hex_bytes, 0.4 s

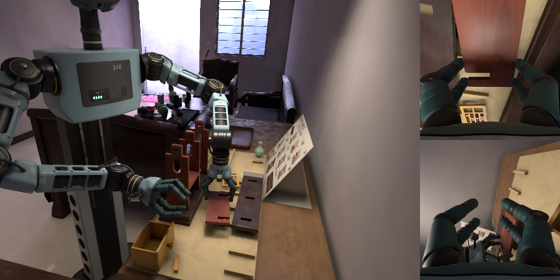R -68 464 619, 94 21 -26, -24 97 -9, 35, tips 19 -26 131, 19 25 131, -19 26 131, -19 -25 131. L 51 563 808, 0 100 -6, -100 0 8, 74, tips 19 45 131, 19 -46 132, -19 -45 131, -19 45 131. Base. Camera 628, 1 39 92, 100 -3 0

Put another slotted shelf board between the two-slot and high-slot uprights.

800800800800800800AF9800800800800800800800800800800800800C7086B5E765490A95077A80080080080080D80080080D7F38007E7800800800800
